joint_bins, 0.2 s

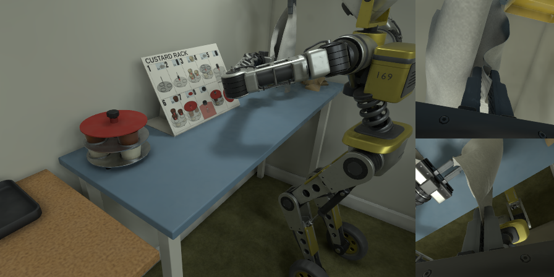R joints 147 11 -122 65 -27 106 56, 401 -70 396, -14 6 -99, -18 -98 -3, 2. L joints 67 47 -76 110 -41 24 -66, 439 -20 185, 13 -98 -13, 99 13 1, 10. Torso joints 351. Base. Camera -344 1077 463, 66 -59 -46, -66 -75 0

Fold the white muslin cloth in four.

125 130 133 128 121 129 107 1 141 134 120 132 123 129 141 12 128 128 128 128
